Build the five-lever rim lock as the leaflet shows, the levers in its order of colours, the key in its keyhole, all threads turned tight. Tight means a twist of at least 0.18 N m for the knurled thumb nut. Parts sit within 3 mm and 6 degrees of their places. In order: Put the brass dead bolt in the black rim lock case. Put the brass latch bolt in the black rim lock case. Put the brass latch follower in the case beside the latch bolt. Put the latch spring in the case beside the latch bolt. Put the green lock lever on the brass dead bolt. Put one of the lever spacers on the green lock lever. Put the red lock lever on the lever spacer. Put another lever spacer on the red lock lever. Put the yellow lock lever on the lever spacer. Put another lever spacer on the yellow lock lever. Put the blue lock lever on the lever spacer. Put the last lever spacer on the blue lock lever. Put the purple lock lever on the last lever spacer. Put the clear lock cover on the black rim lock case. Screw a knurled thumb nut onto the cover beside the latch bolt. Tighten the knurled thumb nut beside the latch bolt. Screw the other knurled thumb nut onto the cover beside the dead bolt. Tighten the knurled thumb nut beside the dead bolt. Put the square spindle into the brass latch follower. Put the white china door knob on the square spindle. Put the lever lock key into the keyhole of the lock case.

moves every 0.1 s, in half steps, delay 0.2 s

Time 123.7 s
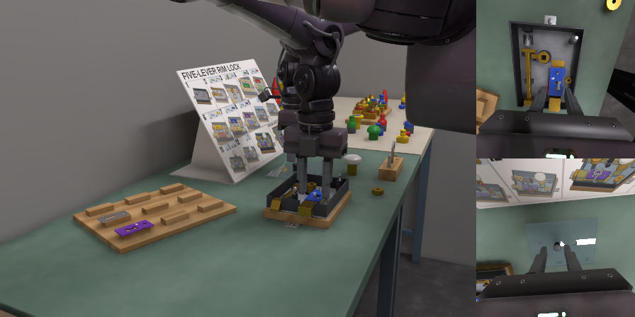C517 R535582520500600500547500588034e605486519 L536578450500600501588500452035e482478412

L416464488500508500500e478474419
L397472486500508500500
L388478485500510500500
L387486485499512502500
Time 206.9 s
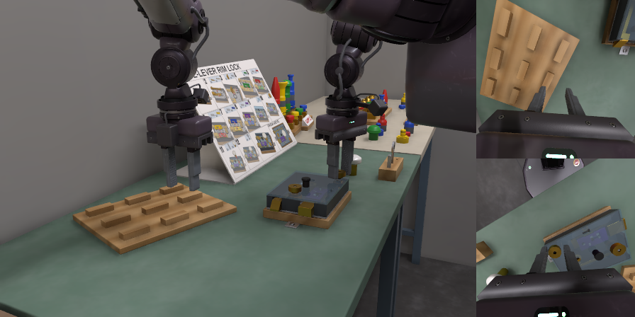C517 R552577468500600500423499436032e591445490 L474571440501600500588500452039e474477370

hold
hold
hold
hold
R501500498499548502500
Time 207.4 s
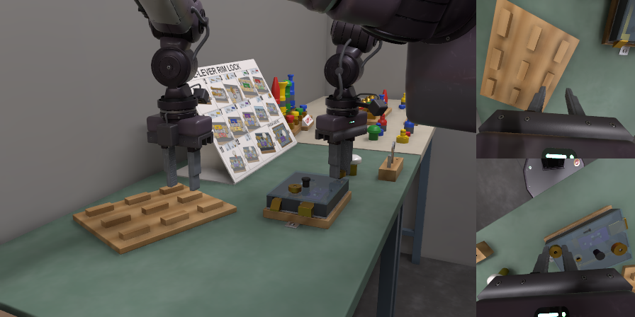C517 R553577469500600500423500437024e591445490 L474571440501600500588500452039e474477370

R501500498499596502500
R501500498499612502500
R501500498499614502500
R501500498499614502500
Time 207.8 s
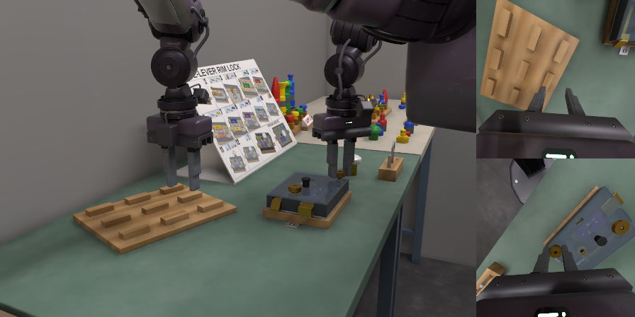C517 R552577469500600500403500478024e592447493 L474571440501600500588500452039e474477370

R501500498499614502500
R503500499499614502500e506526523
R503500499500614500500
R503500499500612500500
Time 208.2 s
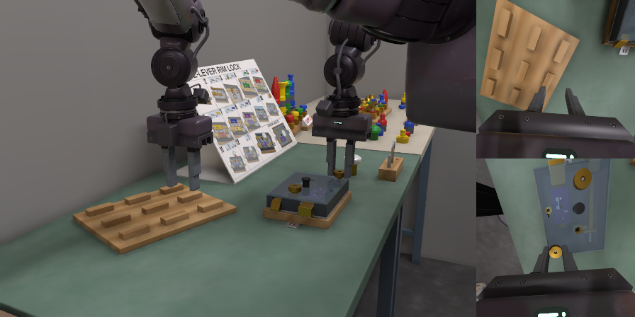C517 R552577469499600500420500560024e595453501 L474571440501600500588500452039e474477370

R504500497502612501500
R504500497502614501500
R504500497500614500500e504528518
R504500497500614500500
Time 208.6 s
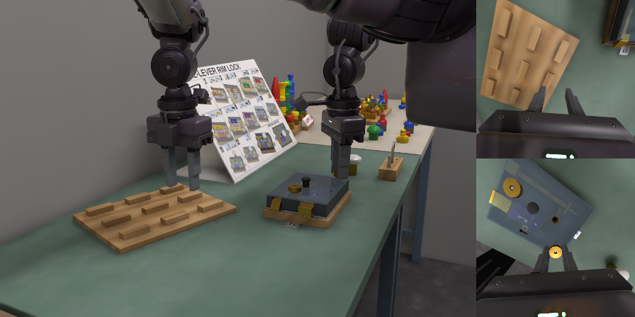C517 R552577469500600501494499600024e596459506 L474571440501600500588500452039e474477370

R504500497500612500500
R504500497499612502500e507530517
R504500497499614502500
R504500497500614500500
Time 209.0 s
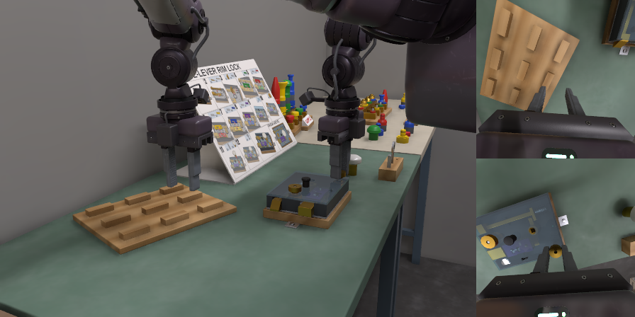C517 R552577469501600501572499569023e597466510 L474571440501600500588500452039e474477370

R504500497500614500500e505528512
R504500497500614500500
R504500497500612500500
R504500497500612500500e504526509
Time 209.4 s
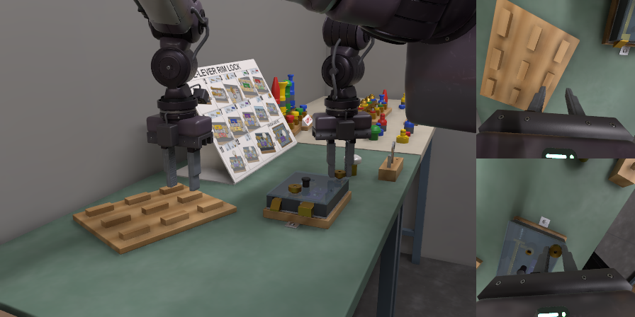C517 R552577469501600500599499489023e599472513 L474571440501600500588500452039e474477370

R504500497500614500500
R504500497500614500500e505522507
R504500497500614500500e500504500
R504500497500614500500e500500500
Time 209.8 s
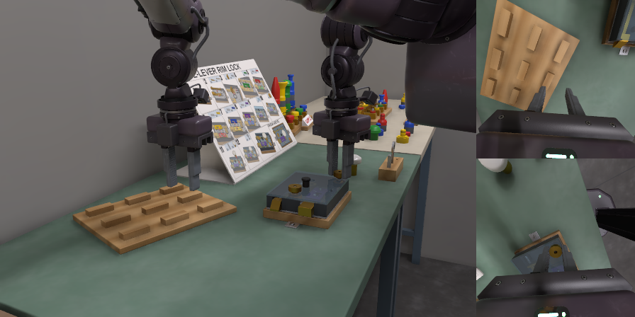C517 R552577469501600499556499417023e600478515 L474571440501600500588500452039e474477370

R504500497500604500510
R504500497500564500509
R504500497500522500500
hold
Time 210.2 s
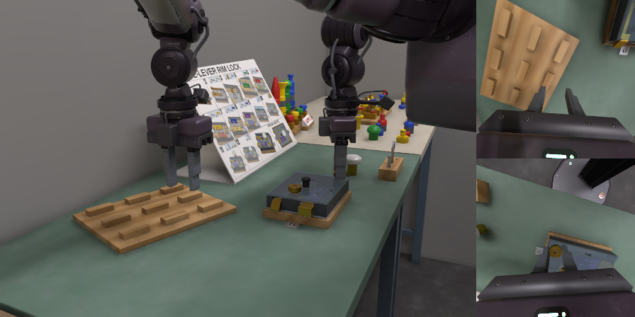C517 R552577469500600499481499402023e601480516 L474571440501600500588499452039e474477370

R504500497500500500500
hold
R502500501500492500500
R502500501500450500500
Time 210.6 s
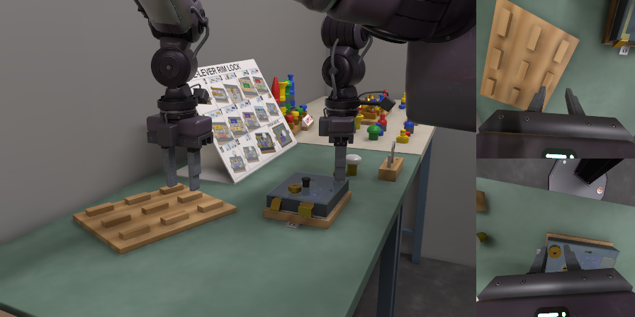C517 R552577468500600499476499403032e601481516 L474571440501600500588500452039e474477370

R503498499500406500500e493476492
R503498499500386500500
R503498499499384502500
R503498499499384502500e494472490
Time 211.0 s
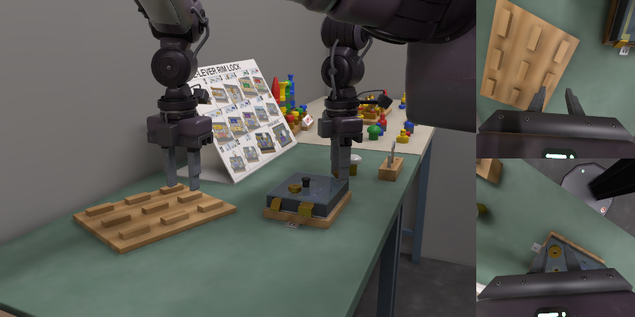C517 R552577469501600499524499403032e601478516 L474571440501600500588500452039e474477370

R504498502502384501500
R502498501500384500500e489472486
R503500499500384500500
R503500499500384500500e490470484
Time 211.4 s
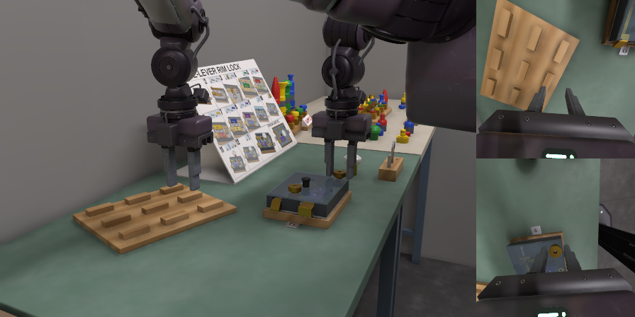C517 R552577469501600500591499458032e599472513 L474570440501600500588500452039e474477370

R503498499500384500500
R503498499500384500500
R504498500500384500500e492470480
R502498501499382502500
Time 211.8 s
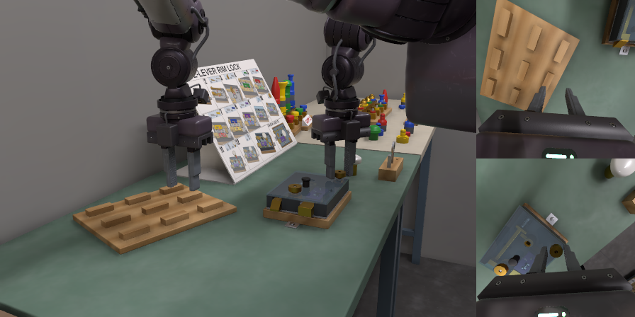C517 R552577469501600501590499543032e597466510 L474571440501600500588500452039e474477370

R502498501499382502500
R503500499500384500500e489470477
R503500499500384500500
R503498499500384500500
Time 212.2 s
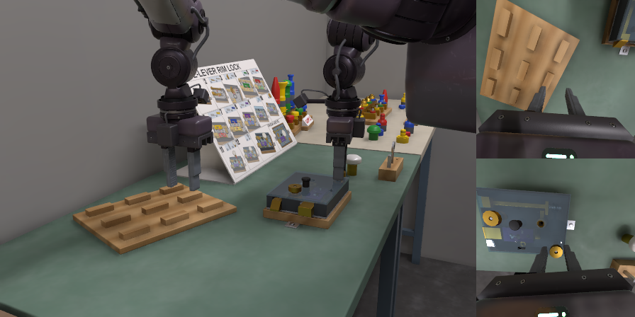C517 R552577469500600501522499597032e596459506 L474570440501600500588500452039e474477370

R503498499500384500500e491472473
R503498499500384500500
R503500499500384500500
R503500499500384500500e491476469
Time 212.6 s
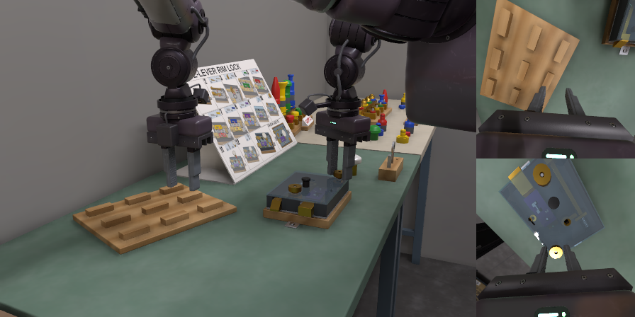C517 R552577469500600501438499579032e594452500 L474571440501600500588500452039e474477370

R502498501500384500500
R503498499500384500500e497492489
R503498499500384500500
R504500500500384500500
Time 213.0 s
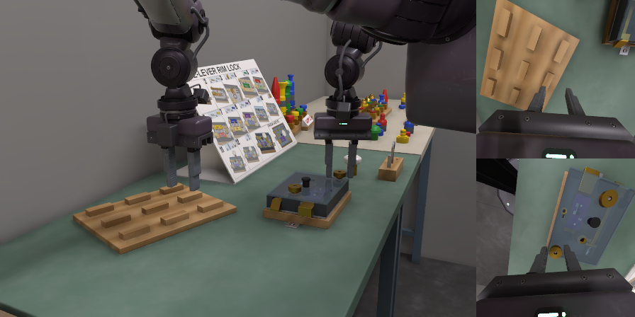C517 R552577469499600500400499502032e592447493 L474571440501600500588500452039e474477370

R503500499500392500500
R503498499500432500500
R503498499500476500468
hold
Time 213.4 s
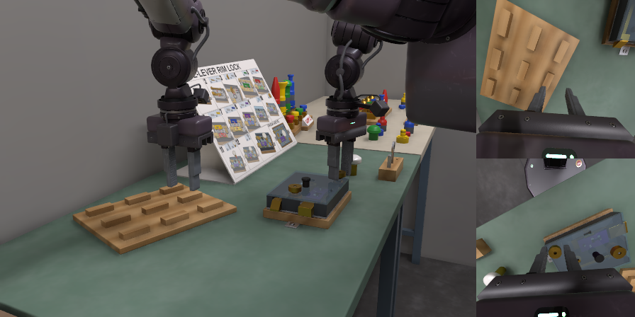C517 R552577469500600500430499429032e591444488 L474571440501600500588500452039e474477370

hold
hold
hold
hold
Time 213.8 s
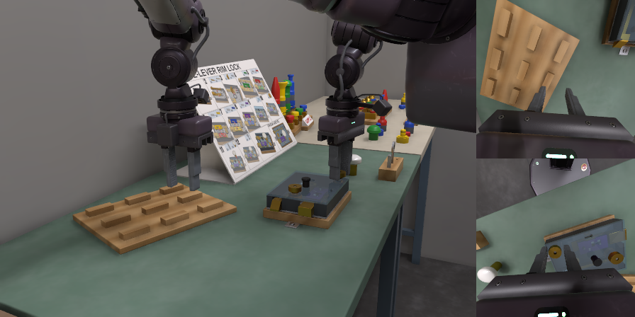C517 R552577469500600499433499426031e590443487 L474571440501600500588500452039e474477370

hold
hold
R501498498500548500500
R501498498499598502500
R501498498499616502500
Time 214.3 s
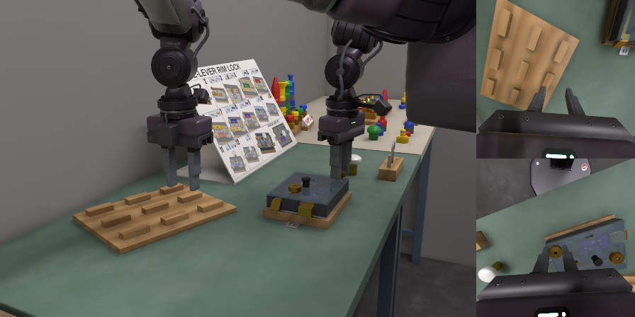C517 R553577469500600500429500429025e590443487 L474571440501600500588500452039e474477370

R501498498499618502500e508524533
R501498498499616502500
R503500499499616502500
R503500499499616502500
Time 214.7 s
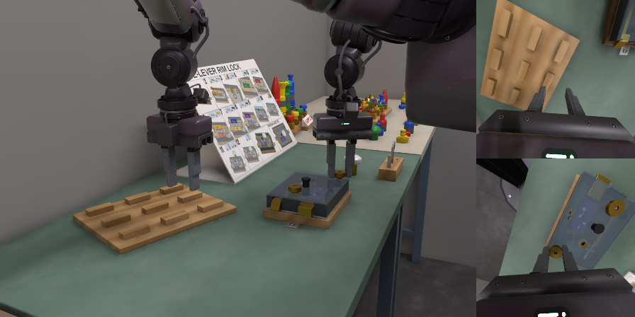C517 R552577469500600500400500508024e592448495 L474570440501600500588500452039e474477370

R503500499499616502500e509528527
R503500499500616500500
R503500499500616500500
R504500497500616500500
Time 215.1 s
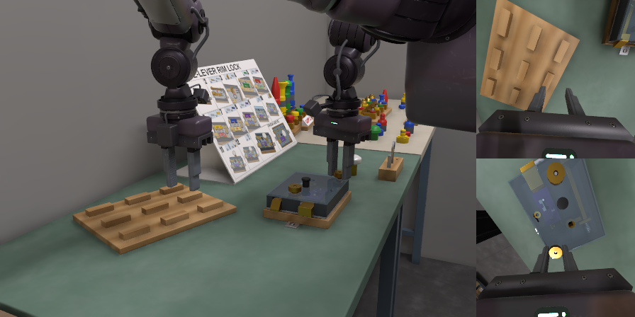C517 R552577469500600500443499582024e594454501 L474571440501600500588500452039e474477370

R504500497502616501500e505528521
R504500497502616501500
R504500497500616500500
R504500497500616500500e506530519
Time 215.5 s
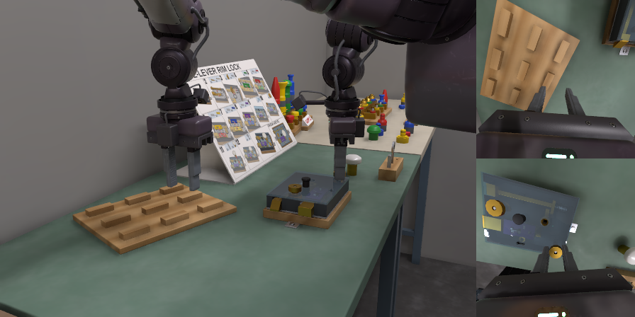C517 R552577469500600501528499596024e596461507 L474571440501600500588500452039e474477370

R505500496500616500500
R505500496500616500500e507528517
R505500496500616500500
R503500495500616500500
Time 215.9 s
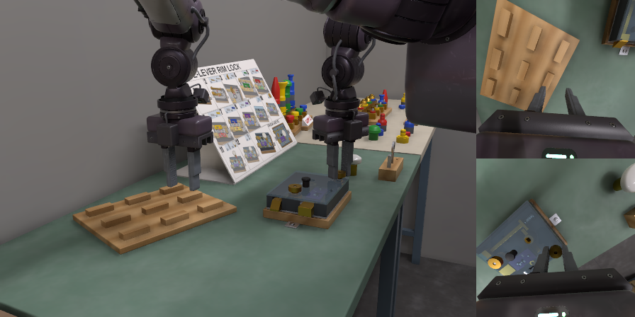C517 R552577469501600501592499539024e598468511 L474571440501600500588500452039e474477370

R503500495499616502500e507528513
R503500495499616502500
R502500496500616500500
R502500496498616499500e508530511
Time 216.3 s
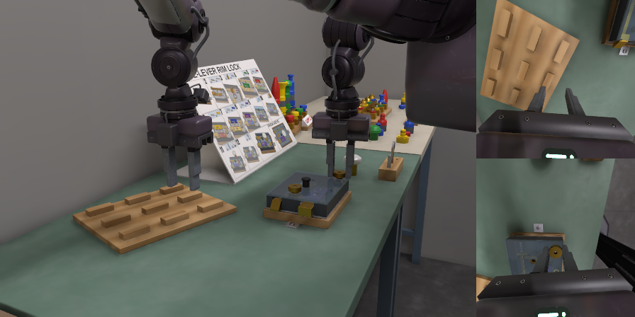C517 R552577469501600500588500453024e599474514 L474570440501600500588500452039e474477370

R502500496499616502500e504516505
R502500496499616502500e504500502
R502500496499608502510
R502500496500568500508e501508503
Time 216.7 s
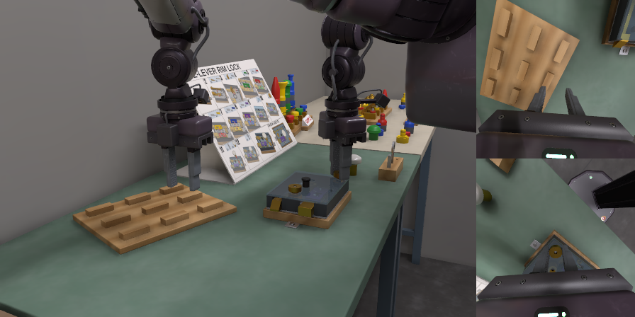C517 R553577469501600500519500402024e601479516 L474571440501600500588500452039e474477370

hold
R502500496497502501500
hold
R503498499500500500500
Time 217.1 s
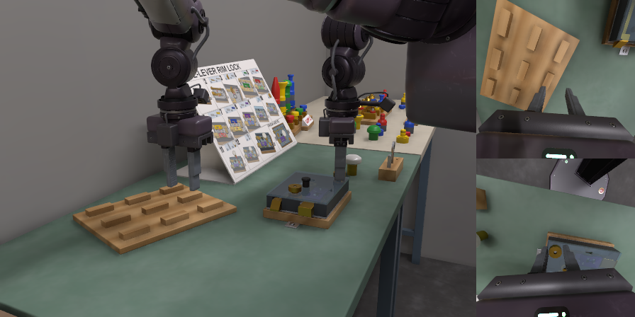C517 R552577469500600500478500402034e601479516 L474571440501600500588500452039e474477370

R504498502500492500500
R502498501500450500500
R503500499500406500500e491478491
R503500499500388500500
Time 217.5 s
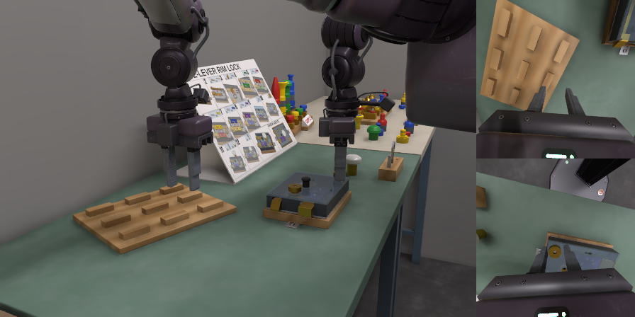C517 R552577469500600499485499401032e601479516 L474571440501600500588500452039e474477370

R503498499500384500500
R504498500500382500500e489470486
R503498499499384502500
R502498501499384502500
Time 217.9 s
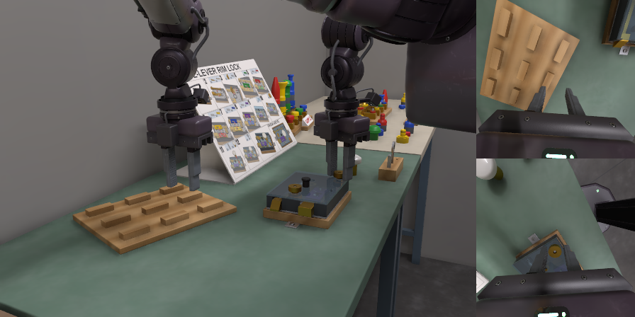C517 R552577468501600499565499424032e599475514 L474571440501600500588500452039e474477370

R503500499500384500500e490470484
R503500499500384500500
R503498499500384500500
R504498500500382500500e493468483
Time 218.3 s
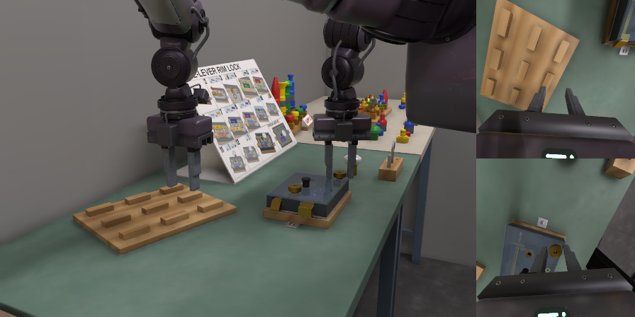C517 R552578469501600500600499502032e598468511 L474571440501600500588500452039e474477370

R504498502499384502500
R502498501499384502500e491470478
R503500499500384500500
R503498499500384500500
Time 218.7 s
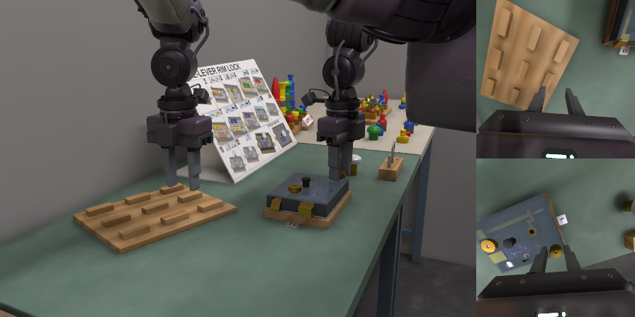C517 R553577469500600501561499579032e596461507 L474571440501600500588500452039e474477370

R503498499500384500500e492474476
R503498499500384500500
R503500499500384500500e490472470
R503500499499384502500
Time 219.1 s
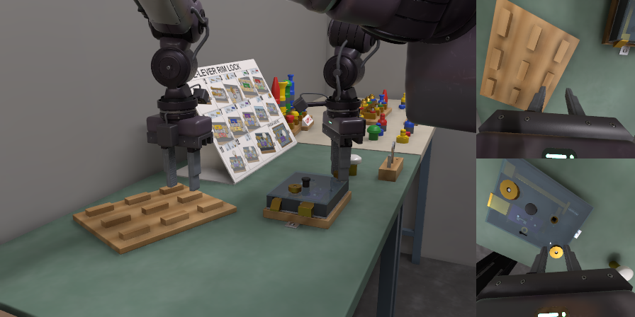C517 R552577469500600501477499597032e594455502 L474571440501600500588499452039e474477370

R502498501499384502500
R502498501500384500500
R503498499500384500500e494492486
R503498499500384500500e498504504
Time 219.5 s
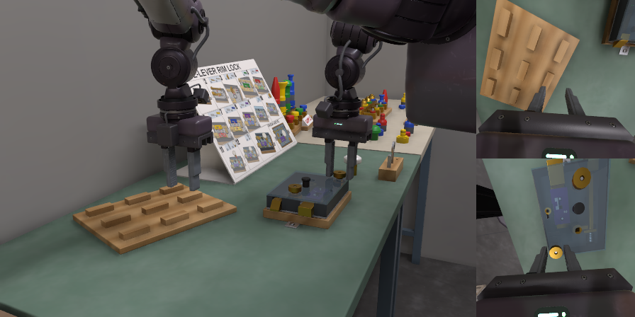C517 R552577469499600500410499543032e593449495 L474570440501600500588500452039e474477370

R503500499500384500500
R503500499500384500500
R503498499500392500500
R503498499500432500500
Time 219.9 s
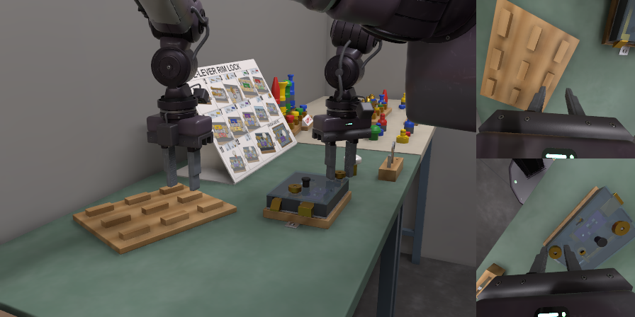C517 R552578469499600499410499457032e592447493 L474571440501600500588500452039e474477370

R503500499500476500468
hold
hold
hold
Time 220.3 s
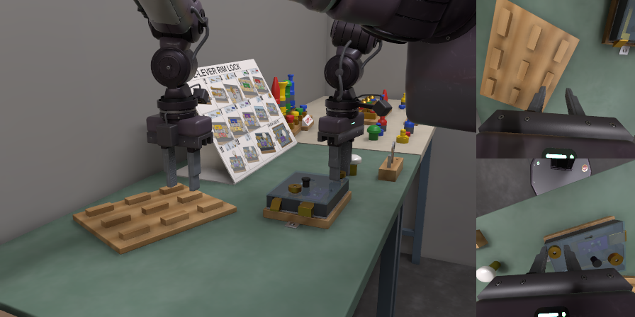C517 R552577468500600499435499424032e590444488 L474571440501600500588500452039e474477370

R501498498
hold
hold
hold
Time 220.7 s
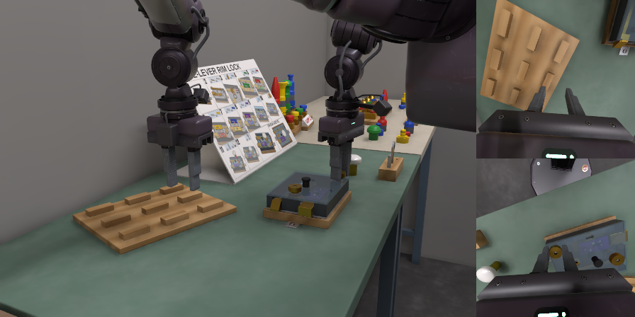C517 R553578469500600499434499425025e590444488 L474571440501600500588500452039e474477370

R501498498500550500500
R501498498500600500500
R501498498499616502500
R501498498499616502500
R501498498499616502500
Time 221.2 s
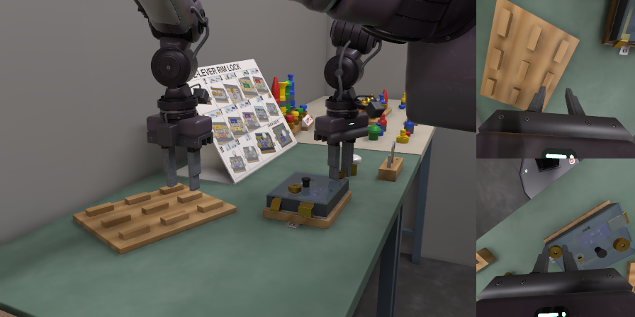C517 R553578469500600499412500453025e591446492 L474571440501600500588500452039e474477370

R503498499500616500500
R503498499502616501500e507528526
R503498499502618501500
R503498499499618502500
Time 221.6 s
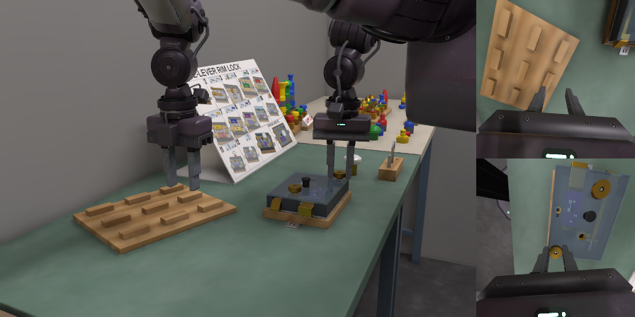C517 R552578469500600500408500539025e594453500 L474571440501600500588500452039e474477370

R503498499499616502500e507528522
R504498497500616500500
R504498497500616500500
R504498497500616500500
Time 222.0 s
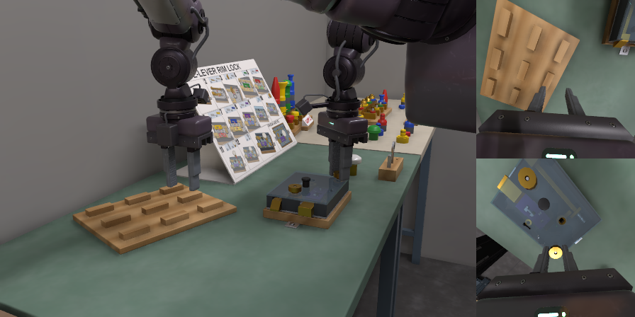C517 R552578469500600500473499596025e596459505 L474570440501600500588500452039e474477370

R504498497500616500500e503528515
R504498497500616500500
R505498496500616500500
R505498496500616500500e506532514
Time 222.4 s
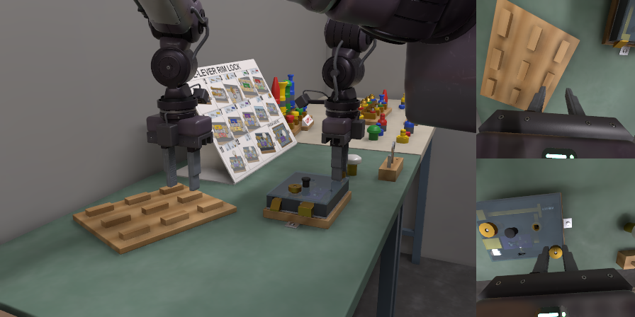C517 R552578469500600501557499582025e597466510 L474570440501600500588500452039e474477370

R505498496500618500500
R503498495500616500500e505528512
R503498495500616500500
R503498495500616500500e504526509
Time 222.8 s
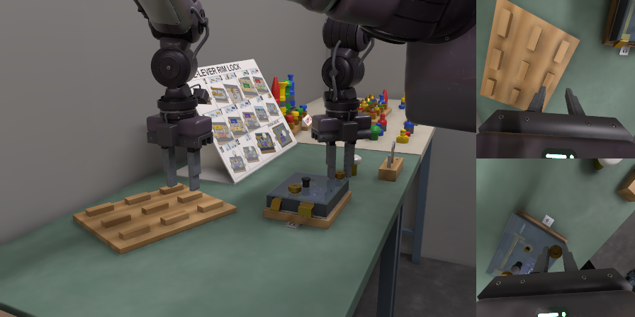C517 R552578469501600501600499506025e599473513 L474571440501600500588499452039e474477370

R503500495499616502500
R502500496499616502500e507522508
R502500496499616502500e502500501
R502500496499618502500
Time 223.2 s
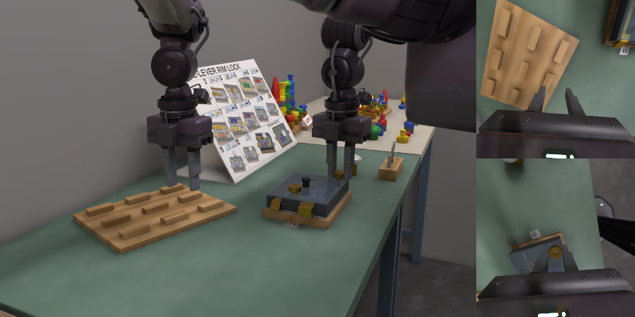C517 R553578469501600500568499427025e600478515 L474570440501600500588500452039e474477370

R502500496499610502510e506516505
R502500496499566502507
R502500496500522500500
hold
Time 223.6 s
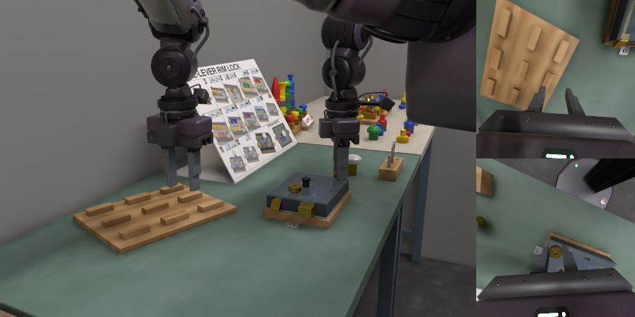C517 R553578469500600500488500401025e601480516 L474571440501600500588499452039e474477370

R501498498
hold
R502500501499492502500
R504500500499450502500
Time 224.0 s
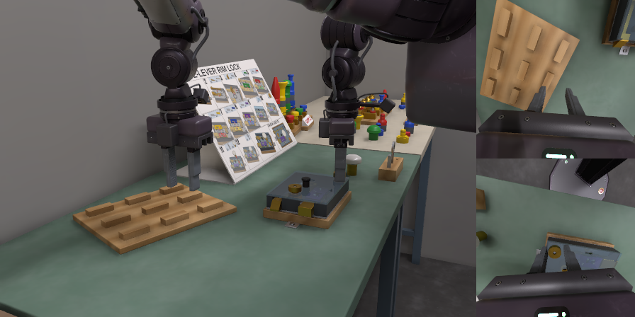C517 R552578468501600500478500402032e601481516 L474571440501600500588500452039e474477370

R504498500500406500500
R503498499500388500500e488472487
R503500499500386500500
R503498499500386500500
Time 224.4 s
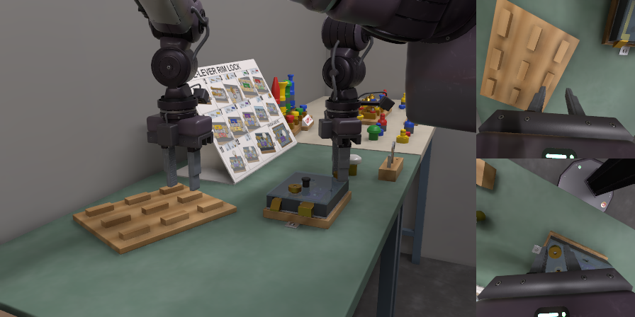C517 R553578469500600499515499401032e601479516 L474570440501600500588500452039e474477370

R503498499500384500500e489470486
R504498502500384500500
R502498501500386500500
R503500499500386500500e490472484
